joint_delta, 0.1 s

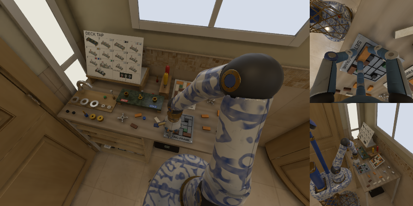R joints -9 27 22 132 -25 25 52, 352 161 49, 0 -1 -100, 100 1 0, 36, tips 0 -21 145, 26 11 147, -26 11 147. Torso joints 584. Base. Camera 12 170 750, 58 15 -80, 25 -97 0

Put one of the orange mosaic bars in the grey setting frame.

R505524502478507519492485t500500500i490498497m510498497 B500500500
